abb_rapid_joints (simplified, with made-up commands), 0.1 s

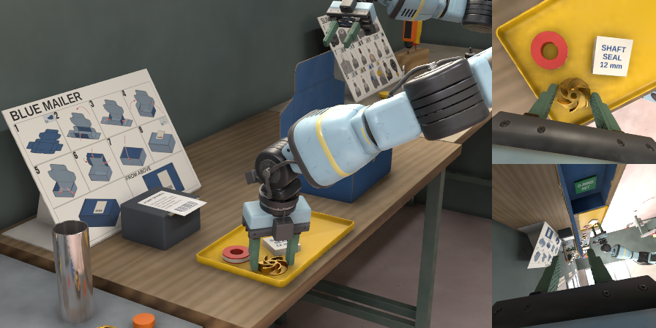R joints 97 29 -63 69 118 -72 123, 605 -73 1084, -2 83 -56, -100 0 3, 44. L joints 84 80 -93 87 95 -51 -38, 428 537 801, 16 -14 -98, -66 -76 0, 58. Torso joints 457. Base. Camera -187 1602 1436, 50 -79 -34, -85 -53 0
T_ROB_R: MoveAbsJ [96.6,29.4,-63.3,68.6,118.4,-72.0,123.2], v10, fine, tool0;
T_ROB_R: g_MoveTo 44.0;
T_ROB_L: MoveAbsJ [84.2,79.7,-93.2,86.9,95.2,-51.1,-37.6], v10, fine, tool0;
T_ROB_L: g_MoveTo 58.1;
Set_torso [457.3];
Set_base [0.0,0.0,0.0];

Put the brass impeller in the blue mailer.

T_ROB_L: g_MoveTo 53.3;
